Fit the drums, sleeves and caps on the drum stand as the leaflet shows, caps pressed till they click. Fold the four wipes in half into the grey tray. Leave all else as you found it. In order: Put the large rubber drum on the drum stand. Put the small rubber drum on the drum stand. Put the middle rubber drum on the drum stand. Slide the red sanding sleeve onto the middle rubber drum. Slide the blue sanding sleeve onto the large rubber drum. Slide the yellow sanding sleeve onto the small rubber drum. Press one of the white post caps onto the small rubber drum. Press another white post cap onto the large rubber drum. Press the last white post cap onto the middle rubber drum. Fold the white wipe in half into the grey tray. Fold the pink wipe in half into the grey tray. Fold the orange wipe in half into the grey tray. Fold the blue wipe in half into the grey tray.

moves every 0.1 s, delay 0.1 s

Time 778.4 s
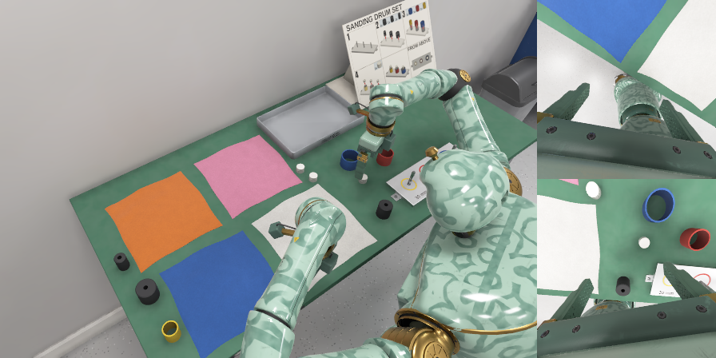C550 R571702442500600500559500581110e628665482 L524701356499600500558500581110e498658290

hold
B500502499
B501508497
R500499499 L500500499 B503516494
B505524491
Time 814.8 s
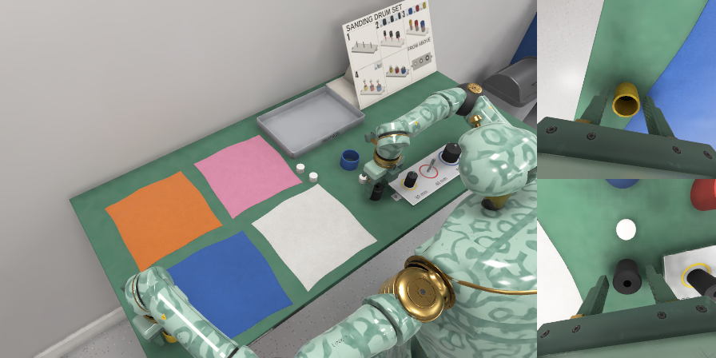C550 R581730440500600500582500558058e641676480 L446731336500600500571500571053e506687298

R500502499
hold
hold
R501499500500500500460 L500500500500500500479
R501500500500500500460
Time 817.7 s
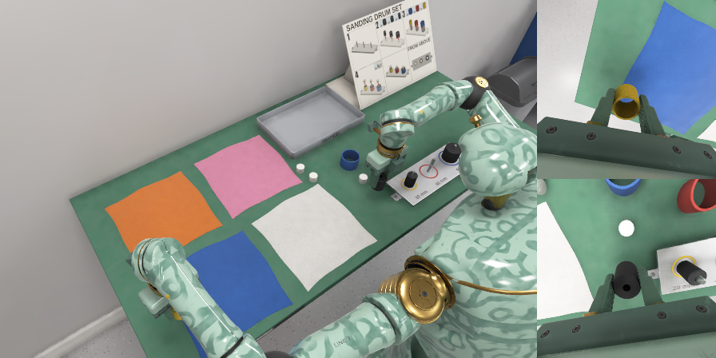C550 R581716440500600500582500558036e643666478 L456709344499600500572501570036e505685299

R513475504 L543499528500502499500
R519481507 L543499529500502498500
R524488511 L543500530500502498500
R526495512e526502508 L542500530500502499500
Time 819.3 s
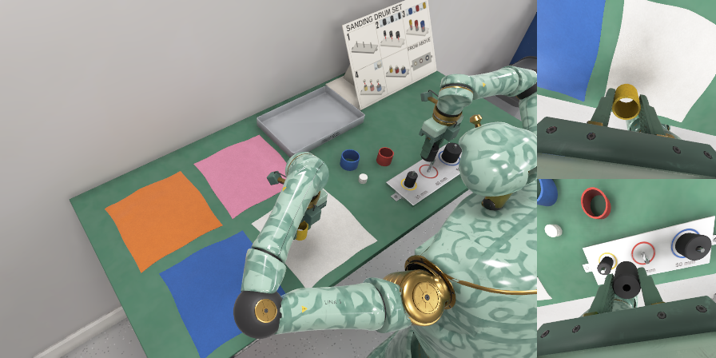C550 R620706458500600500582501558036e688666482 L525707393499600500579501561036e497668331

R512505506 L542500529501502499500
R510507506 L541499528501502499500
R509508505 L537499525500502499500
R507508504 L532500521500502499500
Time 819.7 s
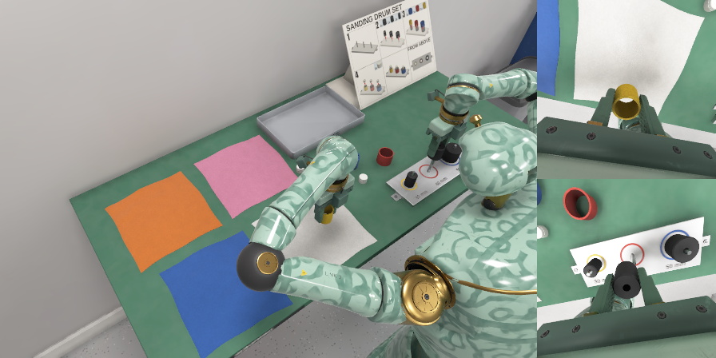C550 R625709461500600500582500558036e694668481 L541707405499600500581501559036e500662350

R505506503 L523500515
R504503502 L515500510
hold
R501500500 L503500501
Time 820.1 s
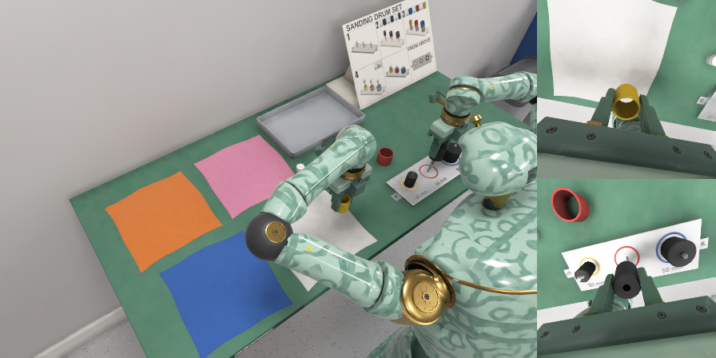C550 R627711462500600500582500558036e696670481 L550707411499600500581501558036e502660358

hold
hold
R500501499
R499503499501500500500
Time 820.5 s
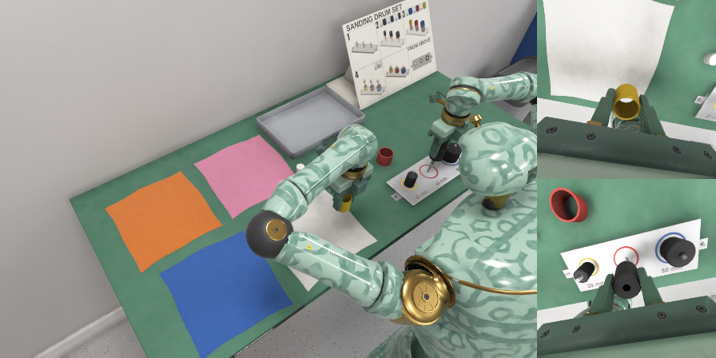C550 R627712462500600500582500558036e696670481 L550707411500600500581500558036e502660358

R499505499
R499505499
R500505499
R500504499
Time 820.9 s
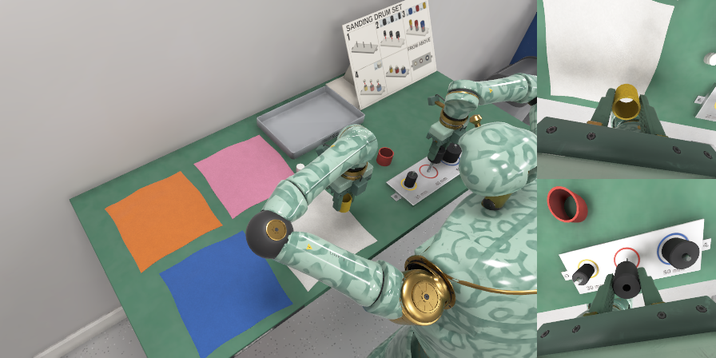C550 R626714462500600501582500558036e695671481 L550707411500600500581500558036e502660358

hold
hold
hold
R500504499
R500508499
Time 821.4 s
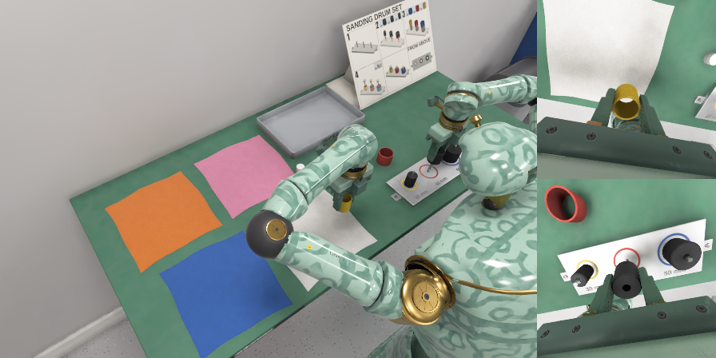C550 R626715462500600501582500558038e695671481 L550707411500600500581500558036e502660358

R500511499
R500512499
R500513499
R500514499
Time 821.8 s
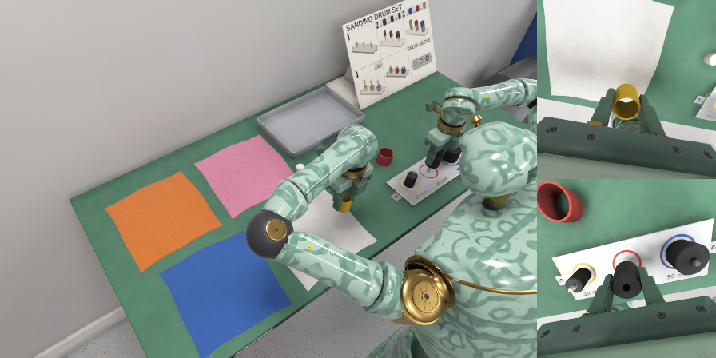C550 R626721462500600501582500558038e695674482 L550707411500600500581500558036e502660358

R500514499
R500514499
R500512499
R500509499
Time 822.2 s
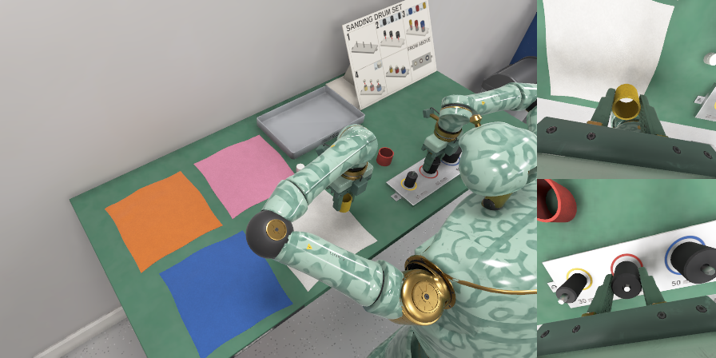C550 R626727462500600500582500558038e696677482 L550707412500600500581500558036e502660358

R500505499500500500500
hold
hold
R500502499500500500520
hold
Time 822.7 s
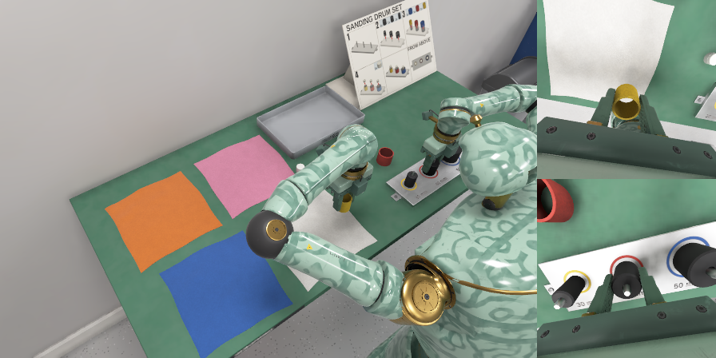C550 R626728462500600500582500558038e696678482 L550707411500600500581500558036e502660358

hold
hold
hold
hold
R501494500
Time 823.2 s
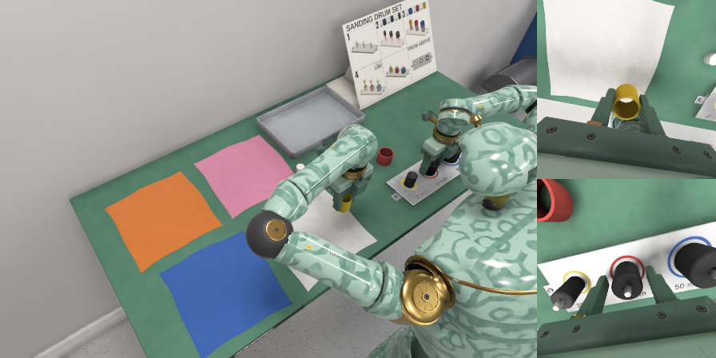C550 R626728462500600500582500558058e696678482 L550707411500600500581500558036e502660358

R501488500
R500479499
R499472500
R496468501
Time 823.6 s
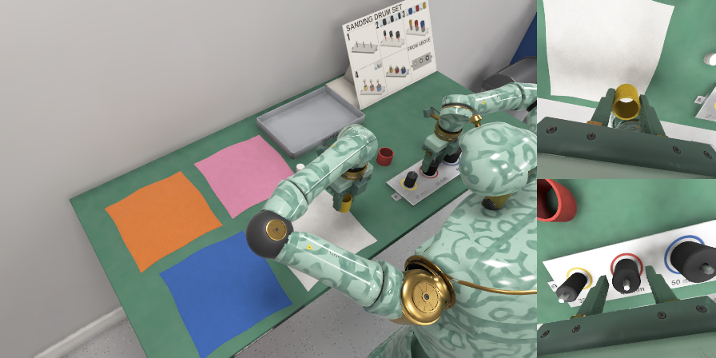C550 R626722462500600500582500558058e695674482 L550707411500600500581500558036e502660358

R490469504500500500505
R477479510
R465491515500500500506
R460499518
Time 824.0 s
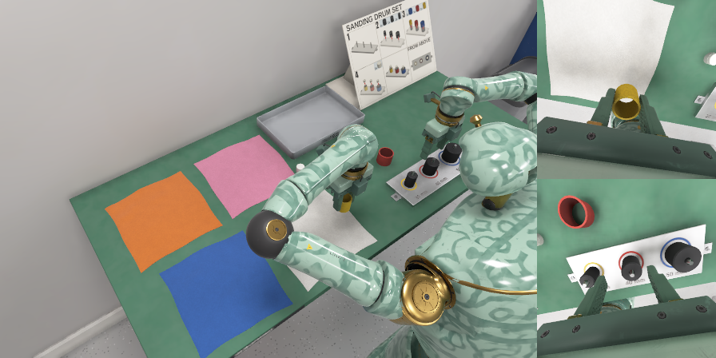C550 R620711465500600500582500558068e687668483 L550707411500600500581500558036e502660358

R460502518
R465505515
R471507512
R475508510
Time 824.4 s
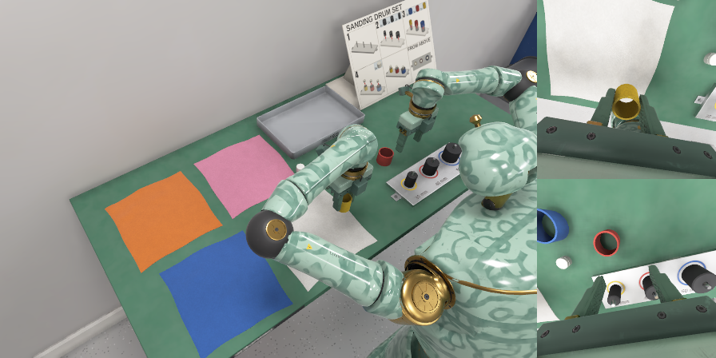C550 R604713472500600500582500558068e673668484 L550707411500600500581500558036e502660358

R478509508500500501503
R483509506
R489506504
R495503502
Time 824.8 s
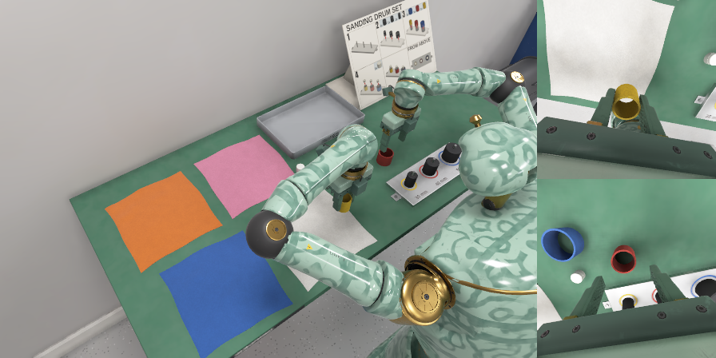C550 R596716475500600500582500558071e667669484 L550707411500600500581500558036e502660358

hold
R500500500
hold
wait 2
R500504499
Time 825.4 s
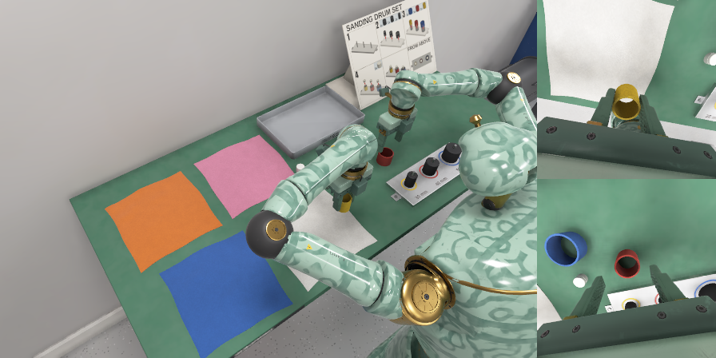C550 R595717476500600500582500558071e666669484 L550707411500600500581500558036e502660358

R501510499
R501517500
R501521501500500500495
R501523500
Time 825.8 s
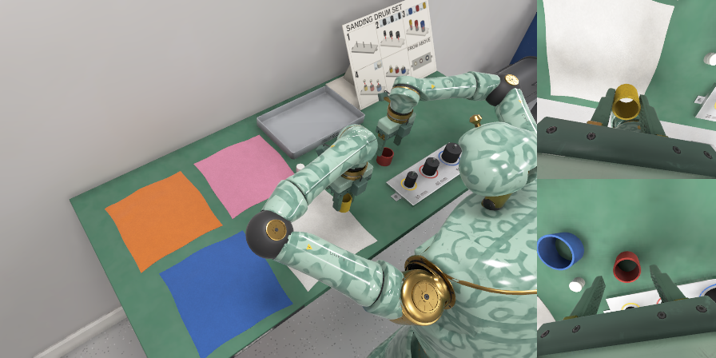C550 R595724476500600500582500558066e667673485 L550707411500600500581500558036e502660358

R500521500500500500497
R500517500
R500512499
R501507499
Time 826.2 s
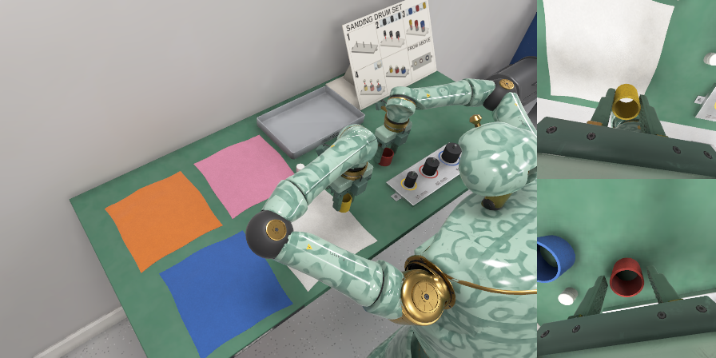C550 R595731476500600500582500558063e667677486 L550707411500600500581500558036e502660358

hold
hold
hold
R500499499500500500478
hold
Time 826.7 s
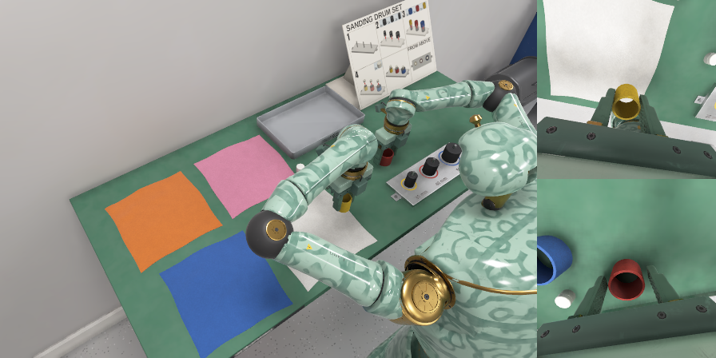C550 R595732476500600500582500558059e667678486 L550707411500600500581500558036e502660358

hold
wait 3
R500494500
R500488500
R501479500
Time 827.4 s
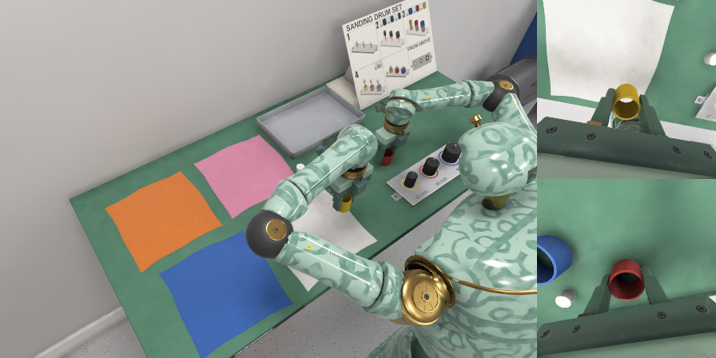C550 R595731476500600500582500558045e667676486 L550707411500600500581500558036e502660358

R501472499
R503464498
R507460496
R519467491
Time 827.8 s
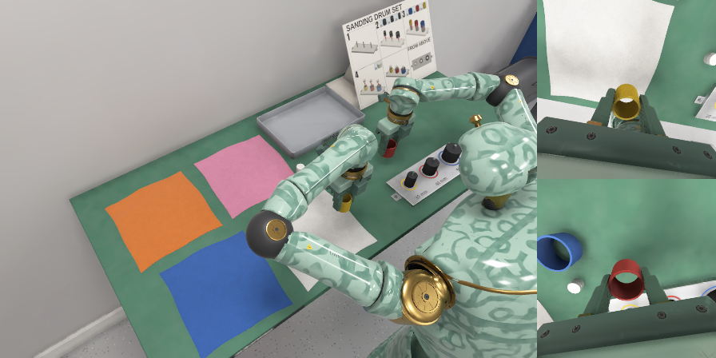C550 R596718476500600500582500558045e668668484 L550707411500600500581500558036e502660358

R532479486
R540490482
R542497481500500499500
R540501482
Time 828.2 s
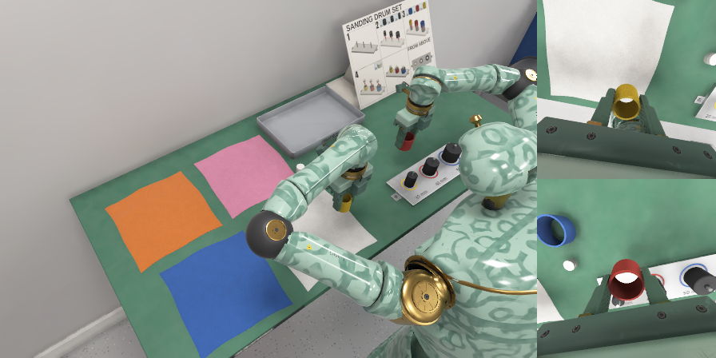C550 R609710470499600500582501558045e681666483 L550707411500600500581500558036e502660358

R537502483
R531503486
R524505489
R516506493
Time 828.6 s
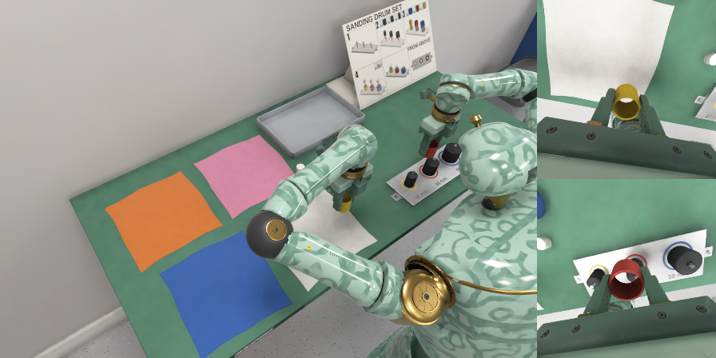C550 R623711464500600500582500558045e693668481 L550707411500600500581500558036e502660358

R511506495
R506503497
hold
hold
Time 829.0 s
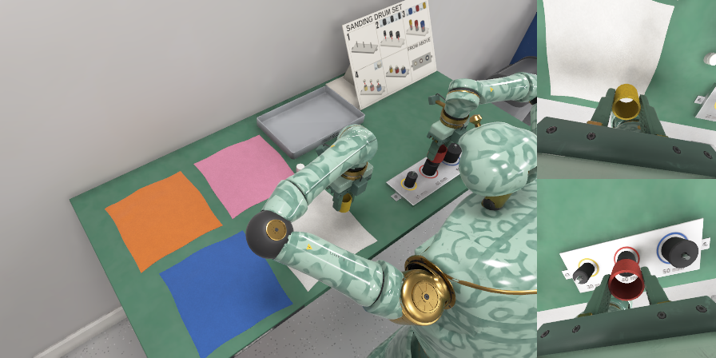C550 R627713462500600500582500558045e696670481 L550707411500600500581500558036e502660358

hold
R501503500
R501506500
R500508499
R500508499
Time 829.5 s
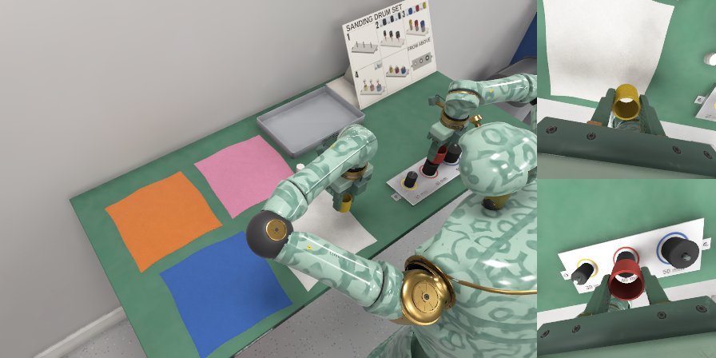C550 R627715462500600500582500558045e696671481 L550707411500600500581500558036e502660358

R500507499
R500506500
R500506500
R500506499
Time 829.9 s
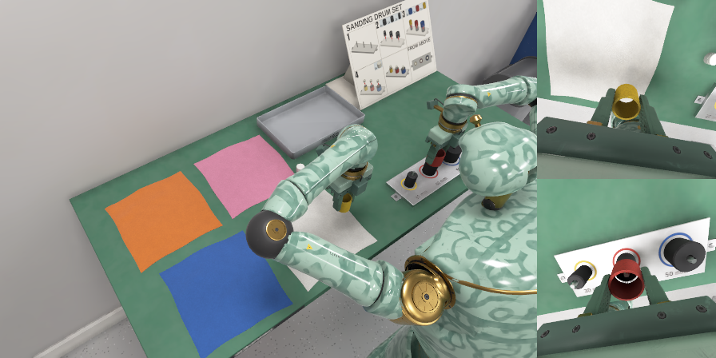C550 R627718462500600500582500558045e696672481 L550707411500600500581500558036e502660358

hold
hold
hold
R501503500
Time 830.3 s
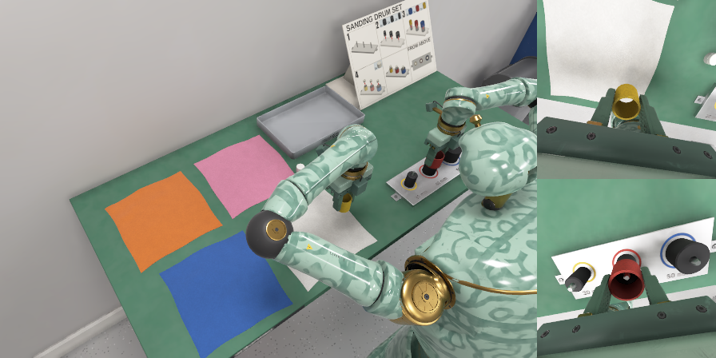C550 R627719462500600500582500558045e696673481 L550707411500600500581500558036e502660358

R501508500
R500512500
R500513499
R500513499
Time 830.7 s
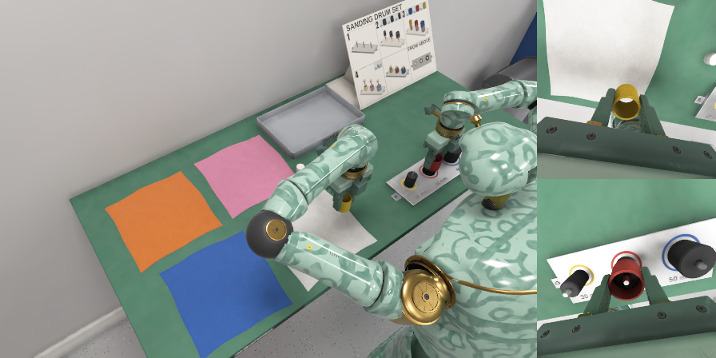C550 R627724462500600500582500558045e696675482 L550707411500600500581500558036e502660358

R501513500
R501512500
R500510499
R500505499
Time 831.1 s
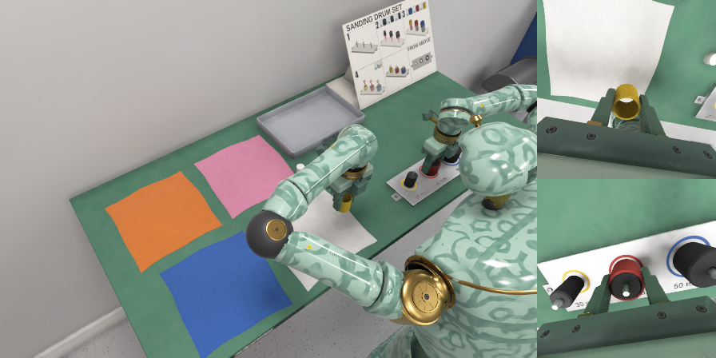C550 R627729462500600500582500558045e696677482 L550707411500600500581500558036e502660358

hold
hold
R500502500500500500518
hold
hold
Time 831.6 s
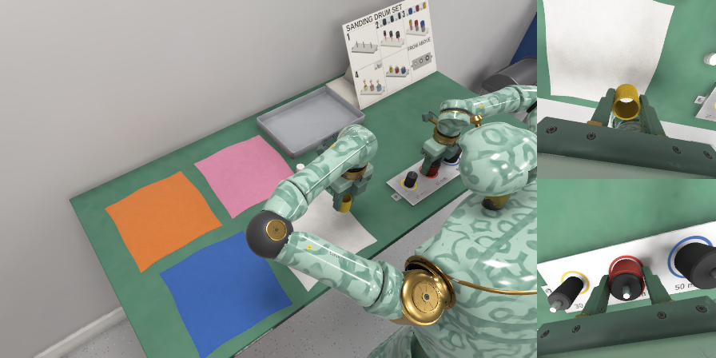C550 R627730462500600500582500558063e696678482 L550707411500600500581500558036e502660358

hold
hold
hold
R501493499
R501486499
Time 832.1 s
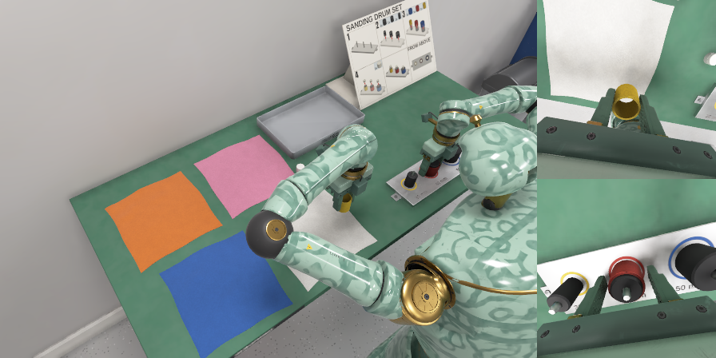C550 R627729462500600500582500558063e696677482 L550707411500600500581500558036e502660358

R500476499
R499468500
R494464501
R486466502500500500505
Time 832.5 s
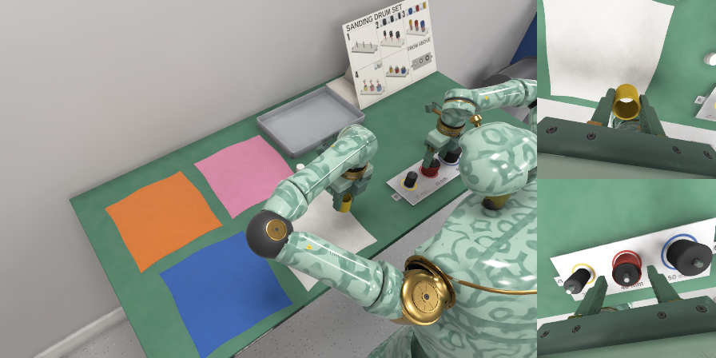C550 R626717462500600500582500558063e695672481 L550707411500600500581500558036e502660358

R470479504
R457492507500500500503
R450500509
R449501509500500500504
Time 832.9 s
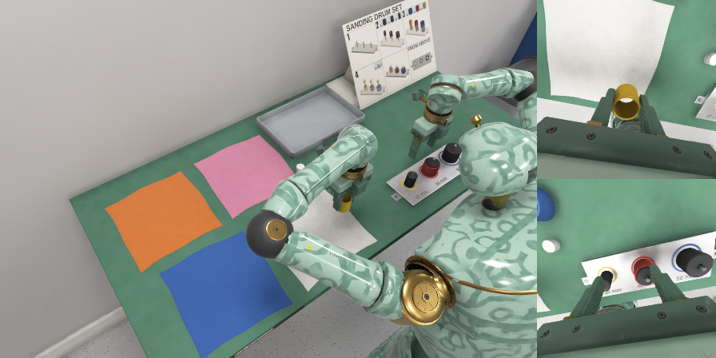C550 R612711465500600500582500558071e684667483 L550707411500600500581500558036e502660358

R449501508
R449502508501500501503
R449502508
R452503508
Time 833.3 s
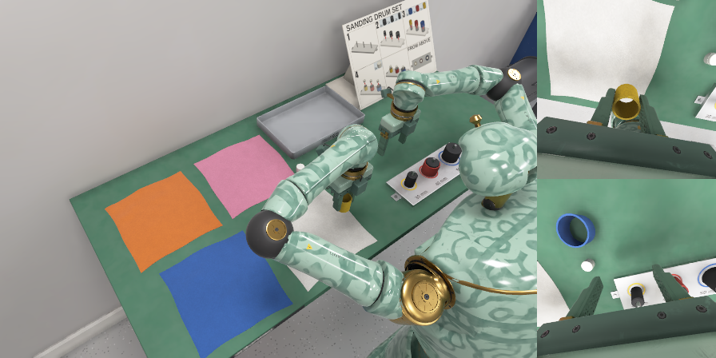C550 R588712469501600500582499557078e659665482 L550707411500600500581500558036e502660358

R458504507
R465505506
R471508505500500501500
R474510505
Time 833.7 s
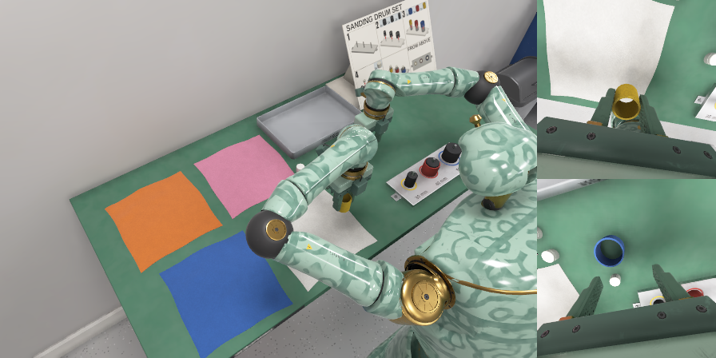C550 R573714471501600500582500558078e644665478 L550707411500600500581500558036e502660358

R479509504
R486506502
R493504501
hold
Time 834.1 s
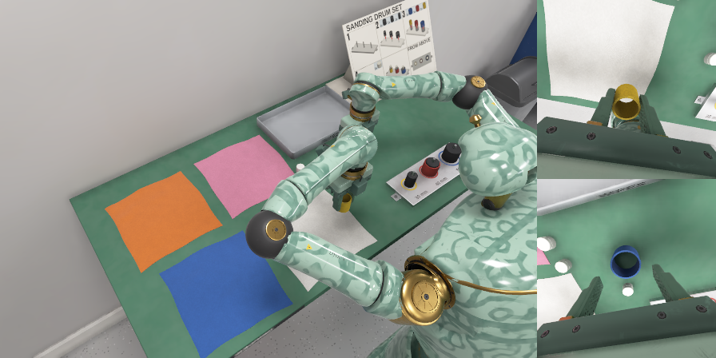C550 R566717472500600500582500558078e638667476 L550707411500600500581500558036e502660358

hold
hold
R500504500
R500510500
R501517500
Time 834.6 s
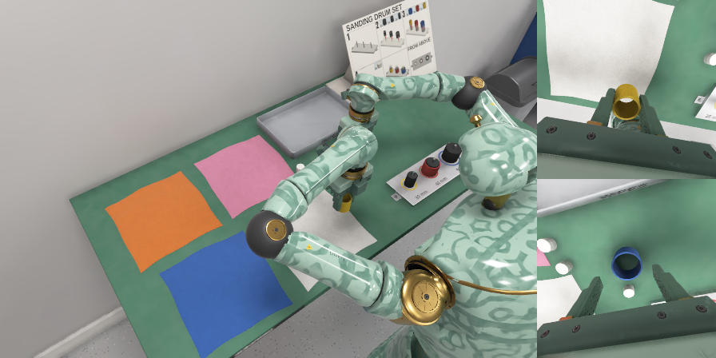C550 R566718472500600500582500558078e638668477 L550707411500600500581500558036e502660358

R501521500500500500497e501518505
R501523500e499517504
R500521500e500514503
R500516500
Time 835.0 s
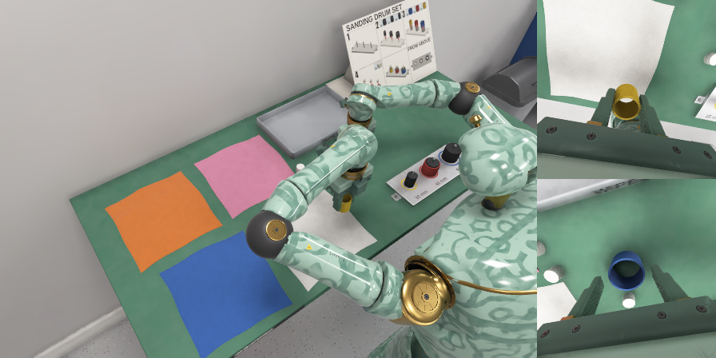C550 R566727473500600500582500558075e638675478 L550707412500600500581500558036e502660358

R501513499
R501507500
R501502500500500500497
hold
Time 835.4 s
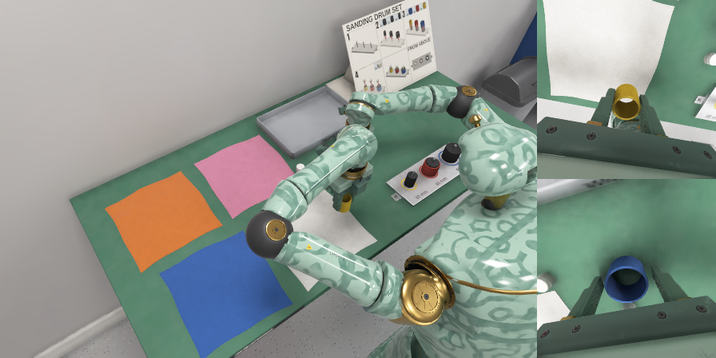C550 R566732473500600500582500558075e639677479 L550707411500600500581500558036e502660358

R500499499
hold
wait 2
R501499500500500500479
hold
